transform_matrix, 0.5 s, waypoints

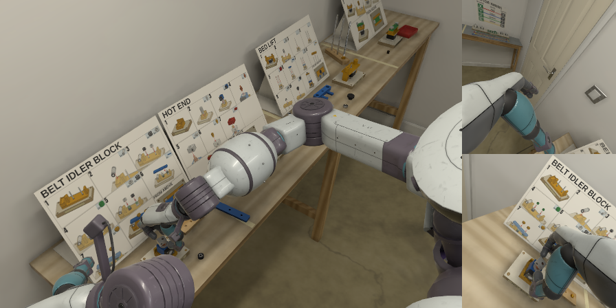R 758 -36 72, -1 -2 -100, 100 -10 0, 22, tips 24 29 133, 25 88 135, 9 55 93. L 697 343 425, 66 -44 -61, -42 -89 19, 119, tips 21 14 152, 30 -130 154, 6 -130 154. Base. Camera 294 543 1017, 31 -69 -65, -91 -41 0
right matrix: 0.097 0.995 -0.007 0.758 0.995 -0.097 -0.019 -0.036 -0.020 -0.005 -1.000 0.072; gripper: 0.022; thumb: 0.024 0.029 0.133; index: 0.025 0.088 0.135; middle: 0.009 0.055 0.093
left matrix: 0.629 -0.418 0.656 0.697 -0.130 -0.888 -0.441 0.343 0.767 0.192 -0.613 0.425; gripper: 0.119; thumb: 0.021 0.014 0.152; index: 0.030 -0.130 0.154; middle: 0.006 -0.130 0.154
base: 0.000 0.000 0.000

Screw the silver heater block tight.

right matrix: -0.693 0.721 -0.006 0.759 0.721 0.693 -0.005 -0.034 0.000 -0.008 -1.000 0.072; thumb: 0.024 0.028 0.133; middle: 0.009 0.055 0.092
left matrix: 0.630 -0.417 0.656 0.697 -0.130 -0.889 -0.439 0.343 0.766 0.191 -0.614 0.424
